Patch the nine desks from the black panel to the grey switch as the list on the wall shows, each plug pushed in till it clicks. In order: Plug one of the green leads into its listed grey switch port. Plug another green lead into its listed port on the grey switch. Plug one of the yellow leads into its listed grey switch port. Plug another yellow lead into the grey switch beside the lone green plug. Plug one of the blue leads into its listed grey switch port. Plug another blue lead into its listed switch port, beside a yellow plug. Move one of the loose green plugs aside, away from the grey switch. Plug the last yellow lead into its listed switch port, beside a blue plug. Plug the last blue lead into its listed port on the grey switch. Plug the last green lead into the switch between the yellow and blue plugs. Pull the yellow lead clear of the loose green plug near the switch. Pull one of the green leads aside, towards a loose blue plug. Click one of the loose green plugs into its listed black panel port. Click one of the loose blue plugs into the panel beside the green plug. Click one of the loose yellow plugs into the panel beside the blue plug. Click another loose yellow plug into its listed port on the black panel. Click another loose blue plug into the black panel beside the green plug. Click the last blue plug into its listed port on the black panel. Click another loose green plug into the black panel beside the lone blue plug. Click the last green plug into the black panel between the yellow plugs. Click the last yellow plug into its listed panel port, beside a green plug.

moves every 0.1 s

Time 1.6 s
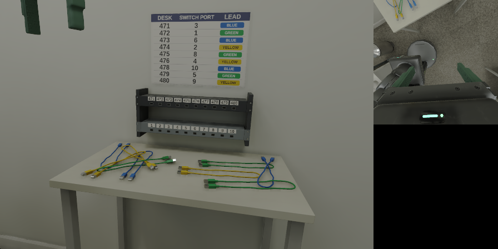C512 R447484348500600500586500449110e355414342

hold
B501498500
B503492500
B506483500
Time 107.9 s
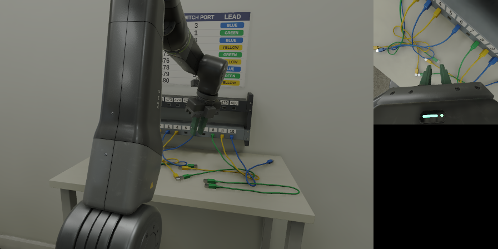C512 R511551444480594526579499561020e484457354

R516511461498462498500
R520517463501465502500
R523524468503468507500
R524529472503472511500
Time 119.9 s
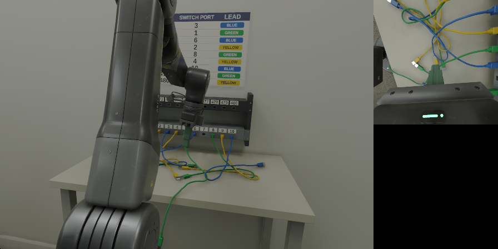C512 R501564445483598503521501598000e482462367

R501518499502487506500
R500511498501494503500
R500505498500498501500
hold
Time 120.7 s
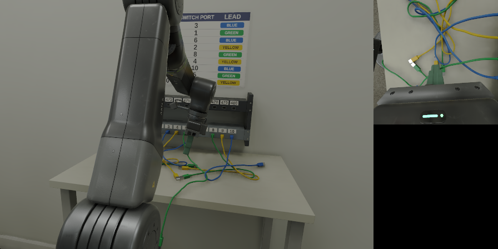C512 R502569445476597502508500600000e485464371

R505489498500500501500
R513488497500500502500
R522491497501501503500
R525502498501501503500
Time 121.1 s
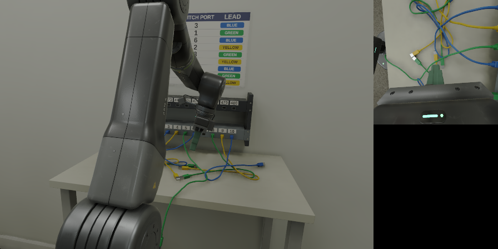C512 R509565444473596503509500600000e487463370

R523513498500501503500
R514516499
R507513499
R502507499500500500500
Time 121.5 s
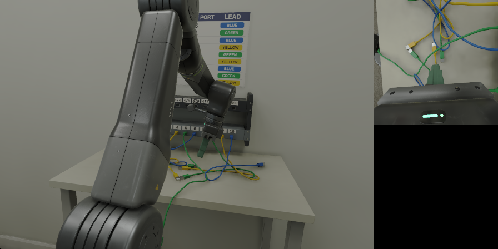C512 R514572444471596503509500600000e492466374

hold
hold
hold
R498504499500500500513
R496509499
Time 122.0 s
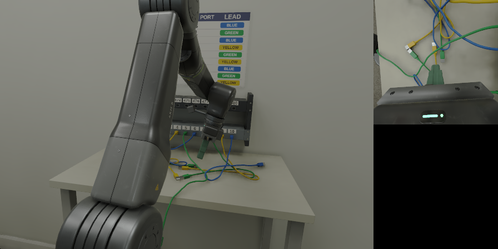C512 R514573444471596502509500600000e492467375

R496515500501501500500
R496518500
R497512499500500500500
R498504499
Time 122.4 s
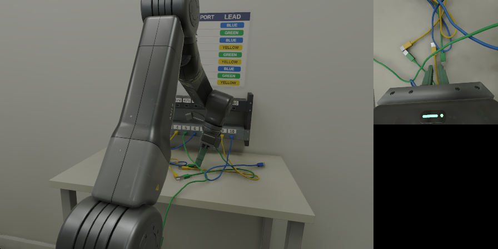C512 R513579444471596503510500600013e492468377

R499506499
R499511499
R499511499
R500506499
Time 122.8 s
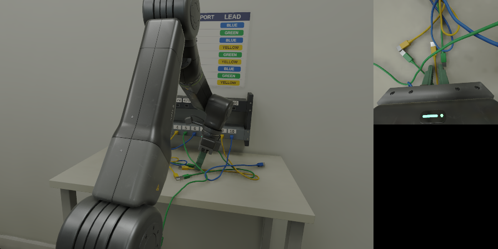C512 R512583444471596503510500600013e493469379

R500503499
hold
R499503499500500500487
hold
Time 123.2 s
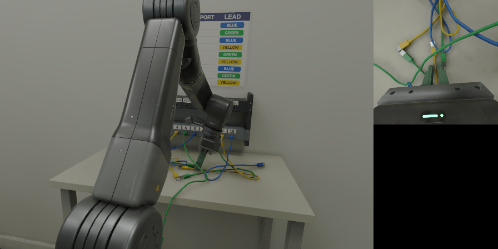C512 R512583444470595504510499599013e493469379

hold
hold
hold
hold
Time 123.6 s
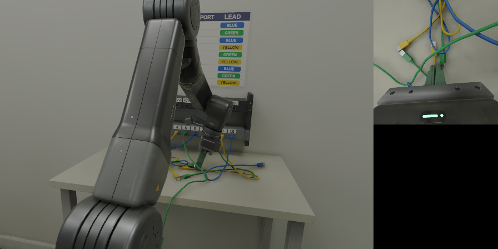C512 R512584444470595504510499600003e493469379

hold
hold
R502501499
R505499499
R509497496500498500500
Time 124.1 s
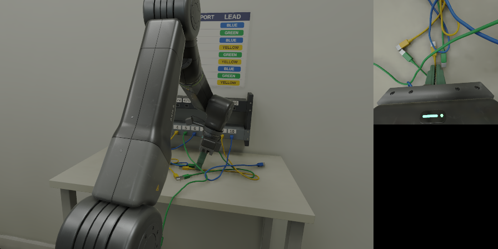C512 R513583444470595503510500600003e493469379

R512496492500495500500
R512495485500489500500
R509496478500483500500
R506497473500478499500
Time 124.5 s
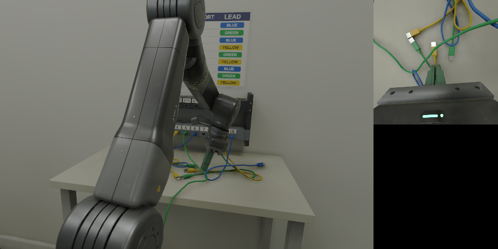C512 R518582438470595499494499600003e495469377

R506497470500475499500
R505498469500474500500
R505499469499475500500
R505500470499476500500
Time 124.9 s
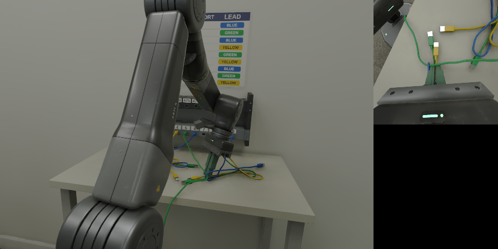C512 R520581425473596488457500590003e495466373

R505502473499478500500
R504504476500481500500
R503506478499484500500
R501506481498488500500
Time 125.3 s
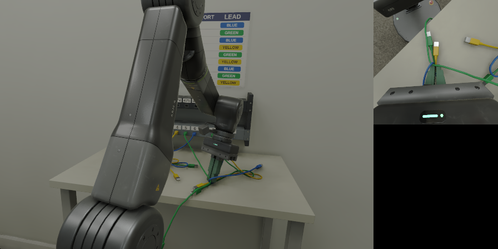C512 R523582417479596482432499573003e494465370

R500506484497492500500
R498505487497497501500
hold
hold
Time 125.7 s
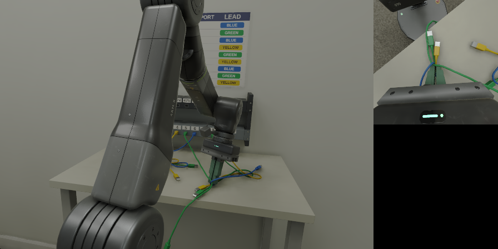C512 R523582415481596481427499568003e493464369

R497505490
hold
R500499499500500500500
hold
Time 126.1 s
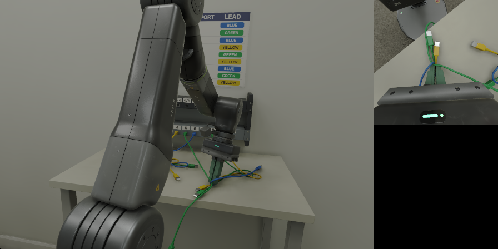C512 R524582416481597482427498568003e493464369

hold
hold
hold
R500499499500500500500
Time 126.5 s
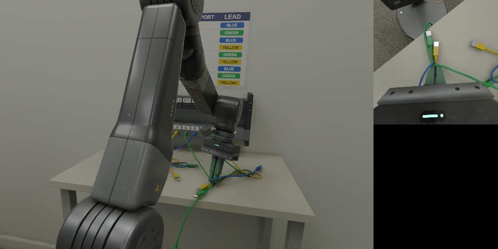C512 R524582415481597482426498568003e493464369

hold
hold
hold
R500499499500500500500
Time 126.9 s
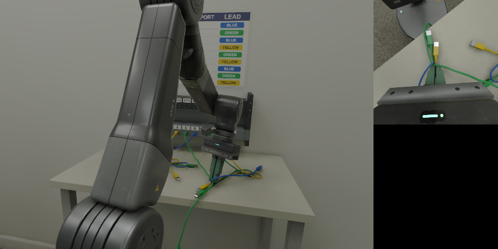C512 R524581416482597483426498567003e493464369

hold
hold
hold
hold
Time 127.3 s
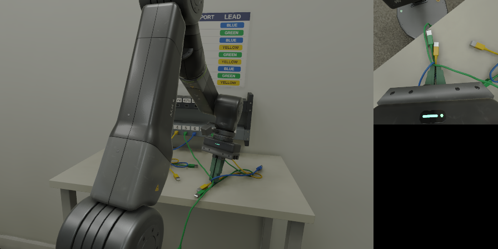C512 R524581416482597483426498567003e493464369

R499501499500501500540
R499501499500501500540
R499500499500500500540
R499500499500500500540
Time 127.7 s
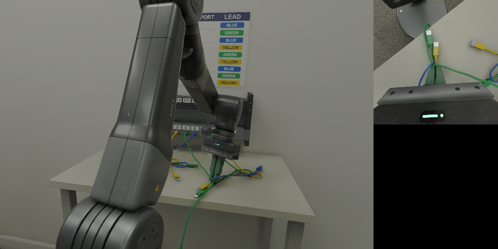C512 R524581416482597483426498567003e493464369

R499500499500501500540
R500500499499501500540
R500500499499501500540
R499501499500501500538
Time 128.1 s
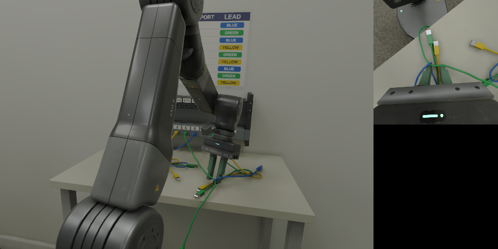C512 R524581416482597483426498567034e493464369

hold
hold
hold
R500499499500500500500
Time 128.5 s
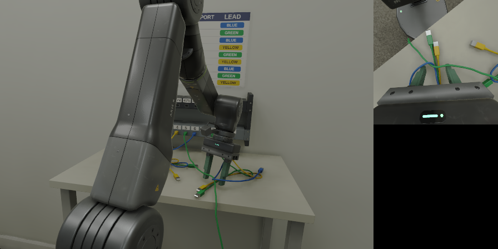C512 R524581416482597483426498567050e493464369

R500499499
hold
hold
hold
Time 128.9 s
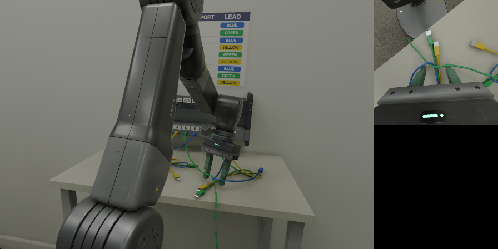C512 R524581416482597483426498567050e493464369

hold
hold
hold
hold
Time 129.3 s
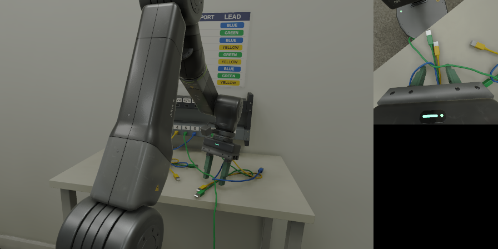C512 R524581416482597483426498567050e493464369

hold
hold
hold
hold
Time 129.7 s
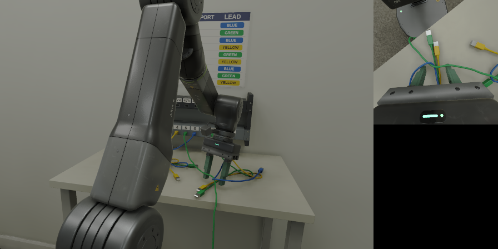C512 R524581416482597483426498567050e493464369

hold
hold
hold
hold
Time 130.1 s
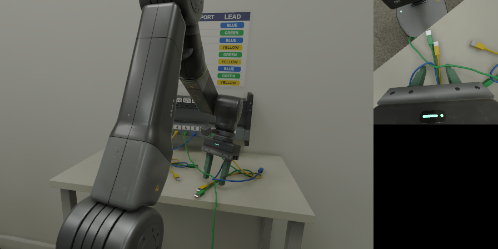C512 R524581416482597483426498567050e493464369

hold
R500500496499500500500
R501499495497501501500
R506491502497503501500
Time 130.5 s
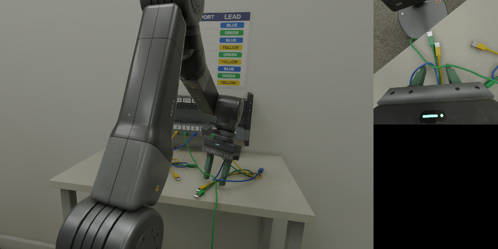C512 R524581415481596480427499568050e494464369

R511480510497506501500
R509470509498507501500
R504466505499507501500
R501470501500505500500
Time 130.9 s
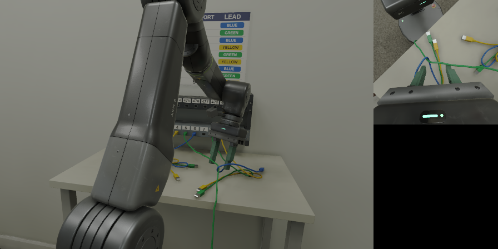C512 R528568418478595480434500575050e494463367

R500478500500503500500
R500488500500502500500
hold
hold
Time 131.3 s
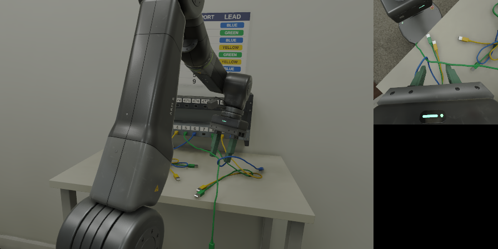C512 R528564419477595481436500577050e493462365

hold
hold
hold
hold
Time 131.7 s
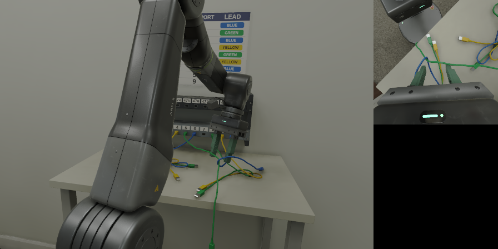C512 R528564419477595481436500577050e493462365

hold
R500499500501500500500
R504499504504500496500
R509499508508500491500
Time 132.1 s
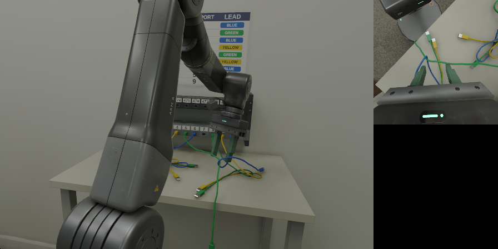C512 R529564420481597485436500577050e493462364

R513498513512501485500
R517496517515502481500
R518489517517504480500
R517483515516506480500
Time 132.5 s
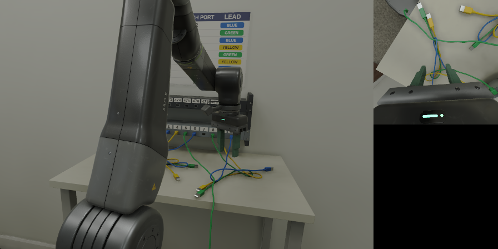C512 R537561427509599507440500580050e488459357

R513483512513506484500
R508487509509504488500
R505493504505502493500
R501497501
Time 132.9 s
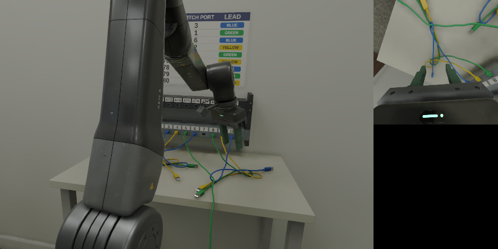C512 R540556431524595517444500583050e484457351

hold
hold
hold
hold
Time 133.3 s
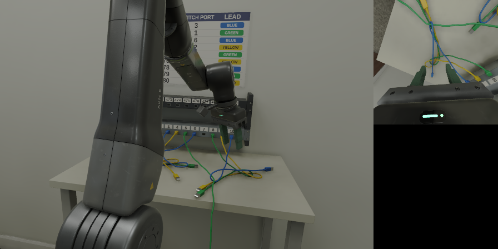C512 R540556431524595517444500583050e484457351

R500500499
R500501499
hold
hold
R500499499
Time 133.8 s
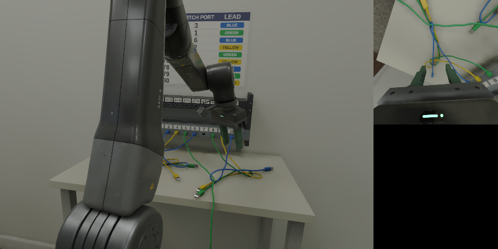C512 R540557431524596517444500583050e484457351

hold
R499500498500503500500
R498500495500506501500
R497501491499512501497
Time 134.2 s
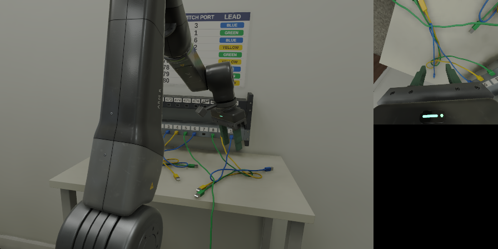C512 R540557429525596515450499586050e484457351

R496503486499520502500
R493505482499526503500
R491505477499532504497
R490505475499535504496
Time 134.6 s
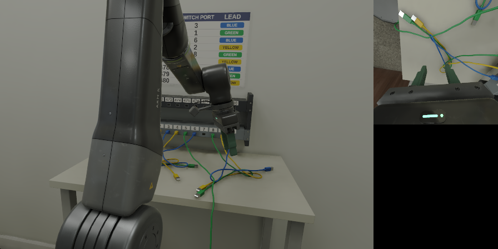C512 R537559421524597503491499600043e483456350

R490505476499536504500
R489506476500537504500
R489506476501537504500
R489505476502537504496
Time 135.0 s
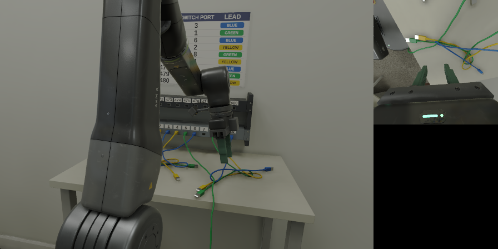C512 R532562410516598493545499589039e483456347

R489506477502537504500
R489506477502536504500
R489505477502536503500
R489506477503536502495
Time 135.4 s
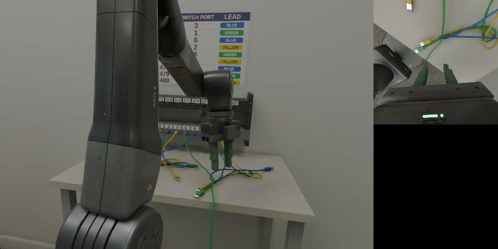C512 R527564400506599490586500552034e482455343

R490506479504537502500
R490505479504537502500
R490505479504536501500
R490508479504535500497
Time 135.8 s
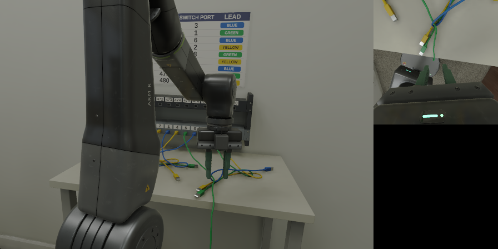C512 R522567391500600495600500498031e479454335

R491511480503533500500
R493513483503529500500
R494515486502523499500
R495514490501515499500
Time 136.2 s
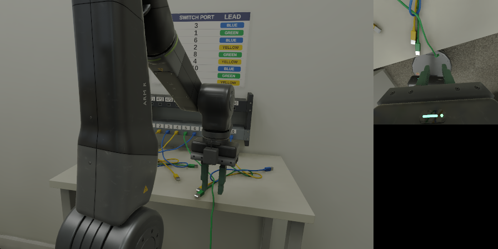C512 R519573384500600499591500459031e477454330

R497511494501509500500
R499507497
R500503499500501500500
hold
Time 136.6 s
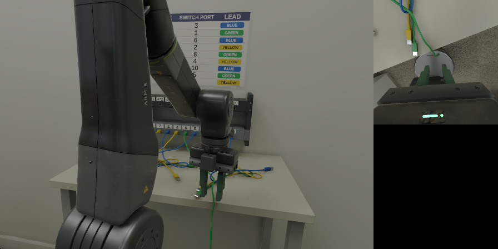C512 R519576383500600500589500454031e477454331

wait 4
R499500501
hold
hold
hold
R501504500
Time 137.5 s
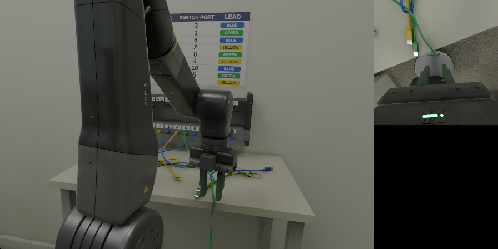C512 R519576383500600500589500454031e477454331

R501510499
R501518499
R500524499
R500527499501499500500
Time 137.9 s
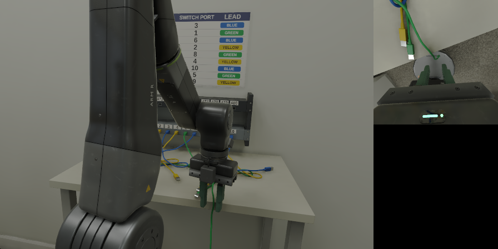C512 R519585383500600500589500454031e481454338

R500528498
R500527498
R499525498500499499500
R499518499
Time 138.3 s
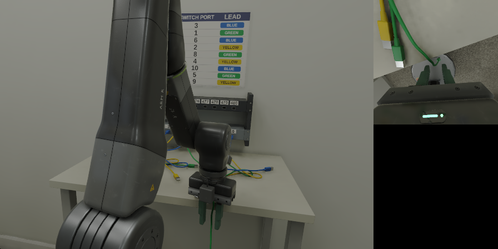C512 R519597382500600500590500456031e486457350

R500511499
R500505500
hold
hold
R500500499500500500469
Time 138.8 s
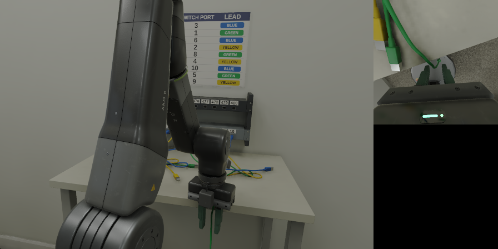C512 R519599382500600500590500456031e488458353

hold
hold
R500499500
hold
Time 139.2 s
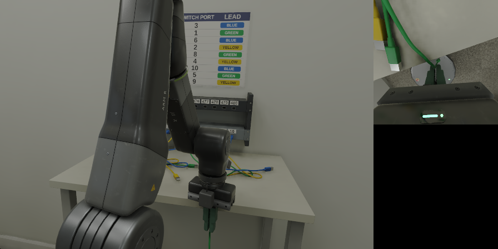C512 R519599382500600500590500456004e488458353

hold
hold
hold
hold
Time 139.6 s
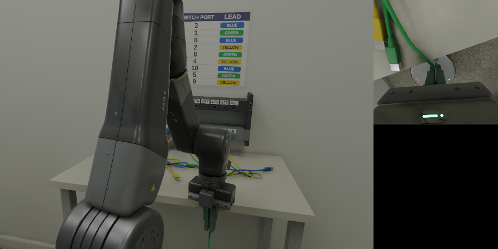C512 R519599382500600500590500456004e488458353

hold
R501495500498499501500
R501489501496497502500
R502481502493496503500
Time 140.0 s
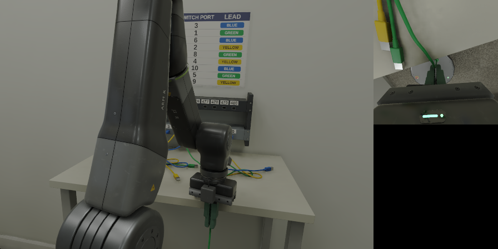C512 R519595382498600496591500458004e487457352

R503474503490494504500
R504469503488493505500
R505467504487492505500
R507466507486489504500
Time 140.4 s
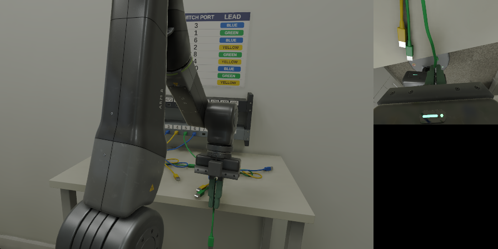C512 R521581384493597477595500469004e486456349

R510467510486485504500
R513468515486480503500
R516469520485476501500
R518470522485473500500
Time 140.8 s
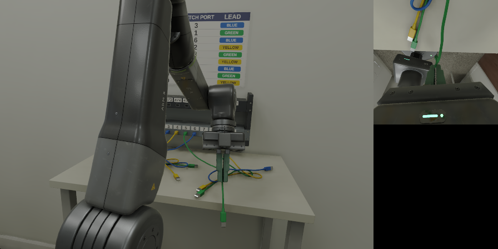C512 R528567392501590456600500501004e487458355

R521473523487472499500
R525482522490470498500
R530492521493468497500
R534501520497467498500
